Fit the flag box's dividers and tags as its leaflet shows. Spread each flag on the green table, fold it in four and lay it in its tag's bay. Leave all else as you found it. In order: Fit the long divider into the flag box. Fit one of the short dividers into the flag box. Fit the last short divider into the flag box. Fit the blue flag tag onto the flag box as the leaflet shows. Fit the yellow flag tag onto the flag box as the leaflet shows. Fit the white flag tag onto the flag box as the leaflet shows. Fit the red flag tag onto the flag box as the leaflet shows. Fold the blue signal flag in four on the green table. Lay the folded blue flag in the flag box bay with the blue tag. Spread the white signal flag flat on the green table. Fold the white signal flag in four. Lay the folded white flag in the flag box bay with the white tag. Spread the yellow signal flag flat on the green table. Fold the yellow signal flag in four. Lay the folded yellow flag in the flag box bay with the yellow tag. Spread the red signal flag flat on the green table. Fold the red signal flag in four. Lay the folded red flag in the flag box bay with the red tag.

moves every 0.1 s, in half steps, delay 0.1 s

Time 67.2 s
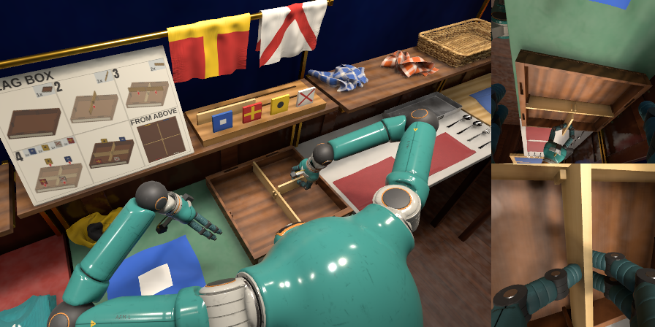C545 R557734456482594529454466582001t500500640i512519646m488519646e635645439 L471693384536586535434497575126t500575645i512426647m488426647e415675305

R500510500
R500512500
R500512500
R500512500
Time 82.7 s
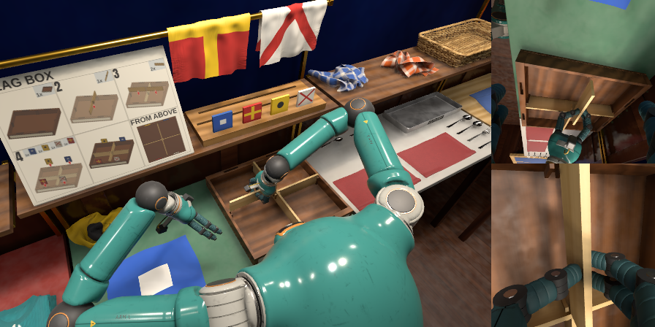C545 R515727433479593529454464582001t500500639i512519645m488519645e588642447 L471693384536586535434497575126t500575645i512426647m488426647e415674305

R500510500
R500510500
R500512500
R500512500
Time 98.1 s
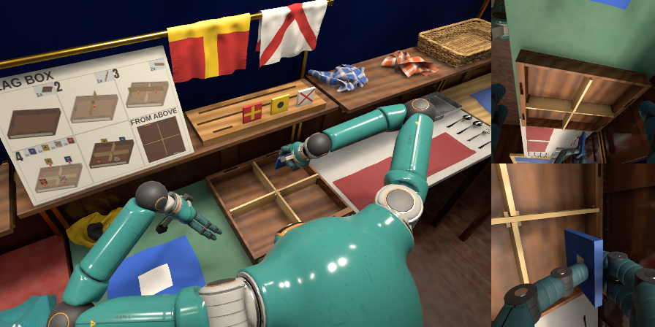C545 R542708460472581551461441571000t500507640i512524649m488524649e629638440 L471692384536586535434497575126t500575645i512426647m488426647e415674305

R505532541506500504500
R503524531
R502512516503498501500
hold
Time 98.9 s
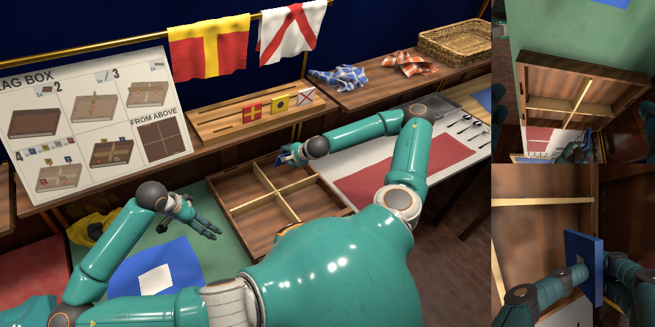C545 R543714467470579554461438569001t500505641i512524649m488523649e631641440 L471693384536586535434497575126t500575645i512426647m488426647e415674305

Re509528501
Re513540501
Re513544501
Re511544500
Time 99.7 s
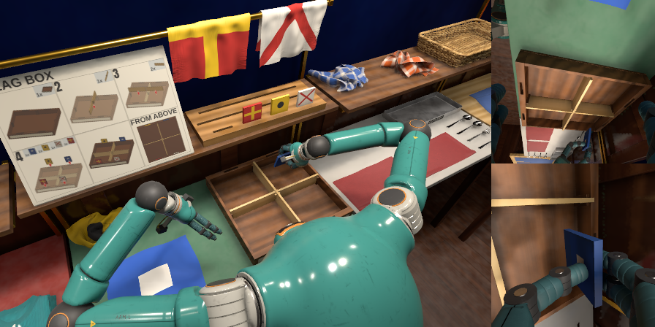C545 R543714467470579553461439569001t500505641i512523649m488523649e635659440 L471693384536586535434497575126t500575645i512426647m488426647e415675305

Re502554495
Re502556495
Re500560494
Re495566491
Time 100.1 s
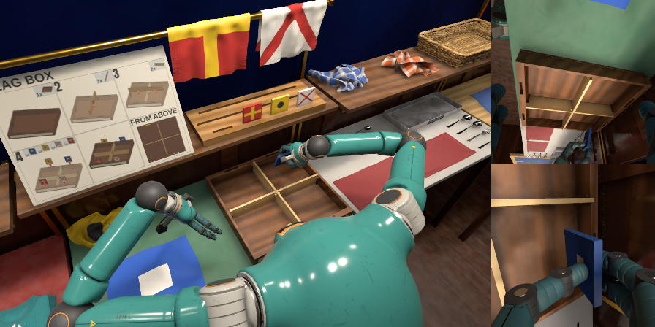C545 R543714467470579553462439569000t500507640i512524649m488524649e635671439 L471693384536586535434497575126t500575645i512426647m488426647e415674305

Re492568490
Re489570487
Re485572484
hold
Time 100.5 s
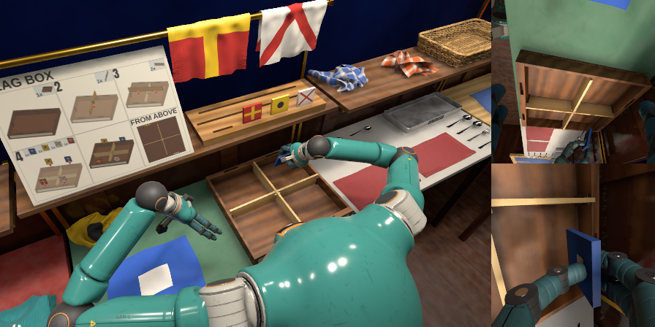C545 R543714467470579553462439569001t500505641i512523649m488523649e633685436 L471692384536586535434497575126t500575645i512426647m488426647e415674305

R500502500502500499500e494518496
hold
hold
hold
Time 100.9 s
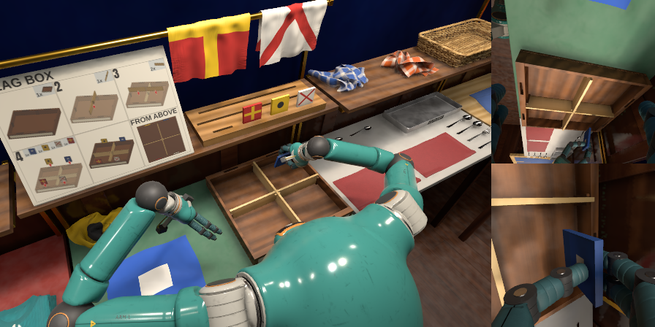C545 R543714467470579554462438569000t500507640i512524649m488524649e633688436 L471693384536586535434497575126t500575645i512426647m488426647e415674305

R502510516496500500500
R507518534493498498500
R508524544490498497500
R510524543490498497500
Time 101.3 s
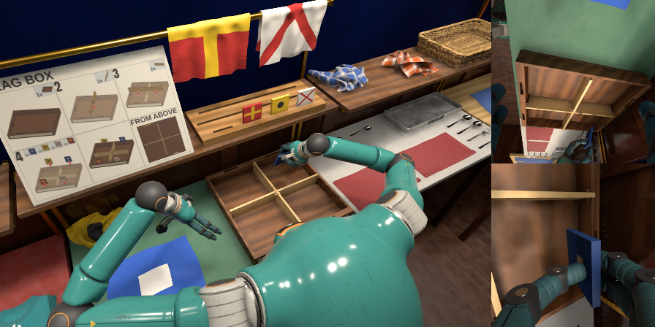C545 R544717473470582550460442571001t500505641i512523649m488523649e633688435 L471693384536586535434497575126t500575645i512426647m488426647e415674305

R508522542491498499500
R508520538493500498500
R505514524
hold
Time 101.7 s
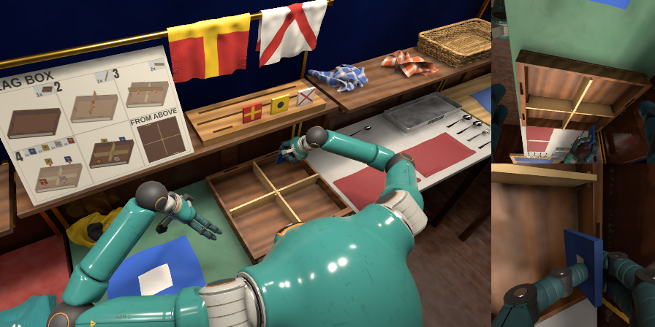C545 R545722480471584545459446574001t500505641i512524649m488523649e633688436 L471693384536586535434497575126t500575645i512426647m488426647e415674305

hold
hold
hold
Rt500492505i500499500m500499500
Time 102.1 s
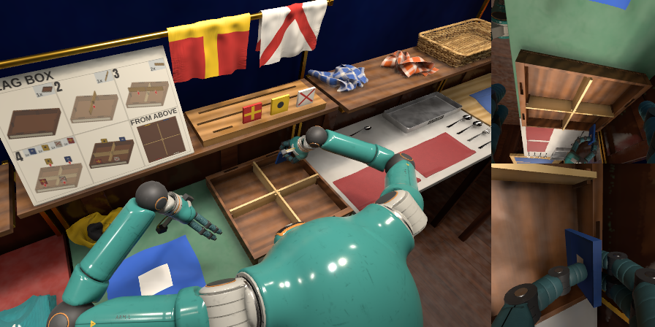C545 R545722480471584545459446574001t500506641i512524649m488523649e633688435 L471693384536586535434497575126t500575645i512426647m488426647e415674305

Rt500489504i500499500m500499500
Rt500487504
Rt500493500
Rt500506495i500501500m500501500
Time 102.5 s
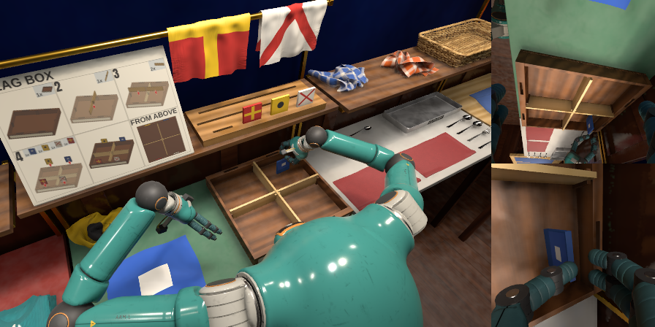C545 R545722480471584545459446574013t500493645i512523649m488523649e633688435 L471693384536586535434497575126t500575645i512426647m488426647e415674305

Rt500512492
Rt500513492
Rt500508494
Rt500505496
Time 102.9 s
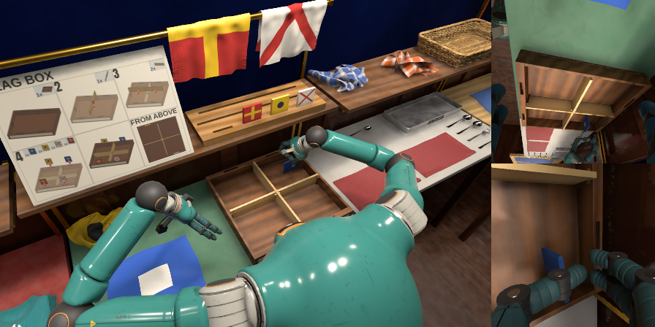C545 R545722480471584545459446574000t500506636i512524649m488524649e633688435 L471693384536586535434497575126t500575645i512426647m488426647e415674305

Ri500499500
Rm500499500
hold
Rt500501497
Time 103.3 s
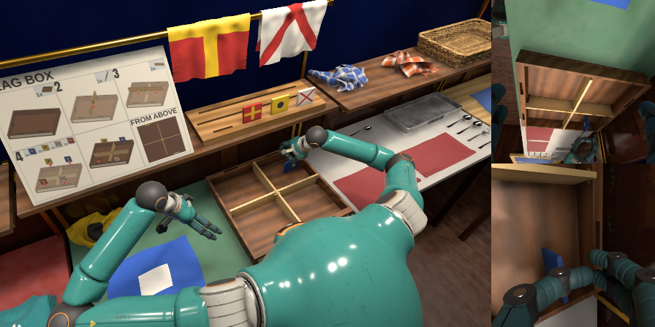C545 R545722480471584545459446574000t500509634i512523649m488523649e633688435 L471693384536586535434497575126t500575645i512426647m488426647e415674305

Rt500501497
hold
Rt500501497
Rt500501497
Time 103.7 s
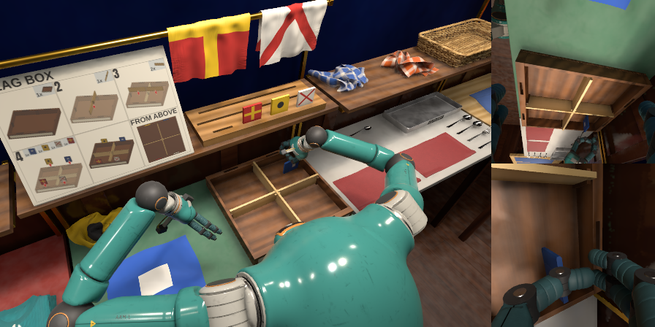C545 R545722480471584545459446574000t500510631i512523649m488523649e633688435 L471693384536586535434497575126t500575645i512426647m488426647e415674305

Rt500502496
hold
hold
hold
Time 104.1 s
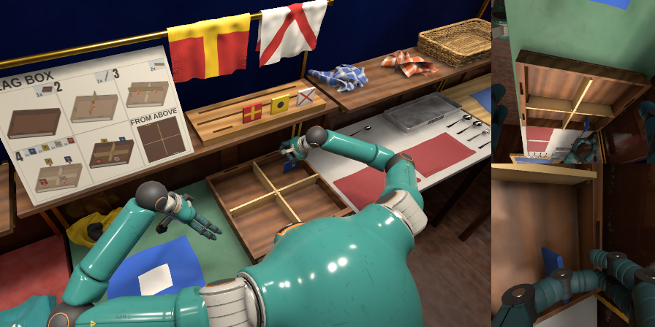C545 R545722480471584545459446574000t500512627i512523649m488523649e633688435 L471693384536586535434497575126t500575645i512426647m488426647e415674305

Rt500499501
Rt500499500
Rt500500498
Rt500501497
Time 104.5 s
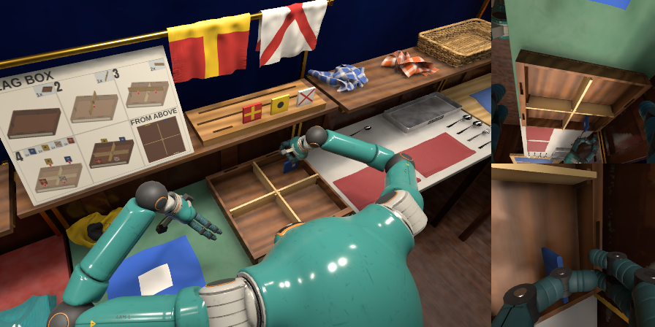C545 R545722480471584545459446574000t500512626i512523649m488523649e633688435 L471693384536586535434497575126t500575645i512426647m488426647e415674305

hold
hold
hold
hold
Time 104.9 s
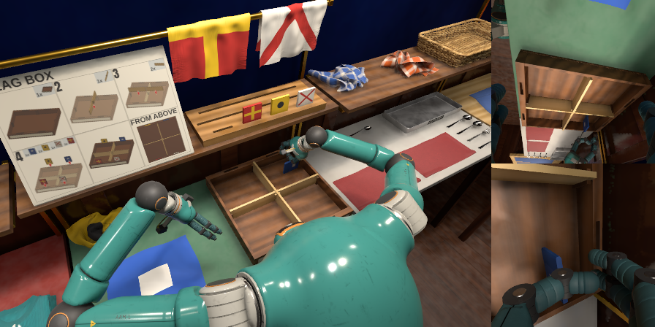C545 R545722480471584545459446574000t500513624i512523649m488523649e633688435 L471693384536586535434497575126t500575645i512426647m488426647e415674305

hold
Rt500500501
hold
hold
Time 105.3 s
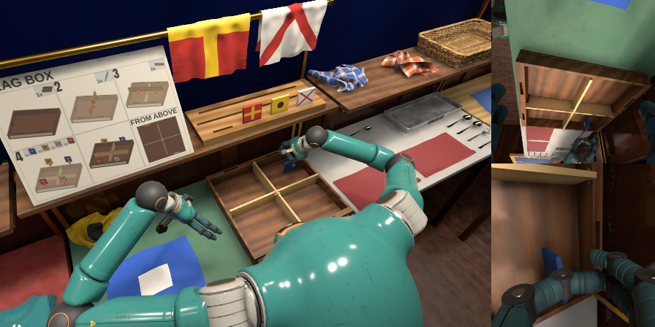C545 R545722480471584545459446574000t500513625i512523649m488523649e633688435 L471693384536586535434497575126t500575645i512426647m488426647e415674305

Rt500499502
hold
Rt500499502
Rt500500501
Rt500501498
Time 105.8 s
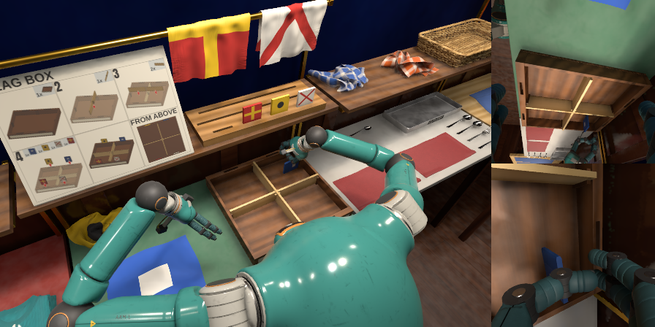C545 R545722480471584545459446574000t500513625i512523649m488523649e633688435 L471693384536586535434497575126t500575645i512426647m488426647e415674305

Rt500501497
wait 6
Rt500500501
R500500500498498501500t500493509i500490498m500491498
R503502501497496503500t500467521i500499498m500499498
R507502502497494508500t500464518i500507498m500507498
